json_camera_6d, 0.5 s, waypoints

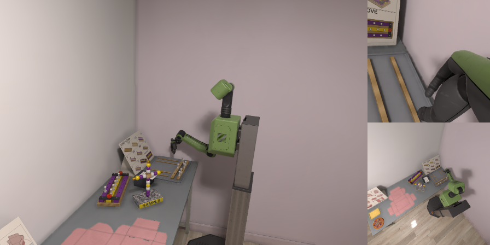R -95 267 2009, -7 96 26, -44 -26 86, 9, tips 15 30 124, 15 64 125, 7 43 74, -10 40 66. Base. Camera 895, 6 -96 -26
{"arm": {"position": [-0.095, 0.267, 2.009], "rotation": [-0.896, 0.052, -0.441, -0.438, -0.261, 0.860], "gripper": 0.009, "thumb": [0.015, 0.030, 0.124], "index": [0.015, 0.064, 0.125], "middle": [0.007, 0.043, 0.074], "ring": [-0.010, 0.040, 0.066]}, "base": [0.000, 0.000, 0.000]}

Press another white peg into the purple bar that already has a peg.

{"arm": {"position": [-0.013, 0.294, 2.022], "rotation": [-0.972, 0.000, -0.233, -0.225, -0.272, 0.936], "gripper": 0.009, "thumb": [0.015, 0.030, 0.125], "index": [0.015, 0.063, 0.125], "middle": [0.007, 0.043, 0.073], "ring": [-0.010, 0.040, 0.066]}, "base": [0.000, 0.000, 0.000]}
